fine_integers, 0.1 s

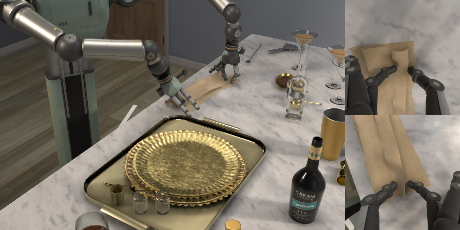R 440 324 18, -9 47 -88, 99 13 -3, 21, tips 0 -20 145, 23 103 129, 0 18 146, -23 103 129. L 340 640 19, -1 0 -100, 98 22 -1, 22, tips 0 20 145, 23 -98 133, 0 -20 147, -23 -102 130. Camera 1801 -417 861, -77 40 -50, 46 89 0
44000,32354,1812,-17992,-20338,-4301,2087,0,-2041,14521,2303,10277,12895,0,1816,14647,-2303,10270,12894,34039,64009,1880,-19613,-24423,161,2230,0,2028,14497,2303,-9783,13333,0,-1972,14666,-2303,-10159,13016

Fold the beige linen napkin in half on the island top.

44192,32289,1508,-18014,-20354,-4269,1358,0,-1441,14521,2303,10232,12897,0,1416,14647,-2303,10267,12866,34031,63947,1751,-19579,-24443,201,1499,0,1528,14497,2303,-10247,12865,0,-1472,14666,-2303,-10312,12950
